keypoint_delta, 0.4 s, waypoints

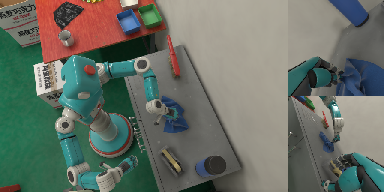R -107 937 83, 15 98 14, 73 -20 65, 36, tips 10 8 82, 14 54 82, 3 54 83, -8 54 80, -19 56 72. L 107 1030 304, 19 98 -1, -97 18 18, 0, tips 7 -31 82, 14 -32 83, 2 -34 85, -8 -28 80, -18 -30 72. Camera 1908, -4 92 39, 100 5 0

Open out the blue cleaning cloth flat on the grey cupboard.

R567522575486499497503505474t500500500i500500500m500500500r500501500l500500500 L525486519481501496478504486t505478489i498513493m502512494l500500500
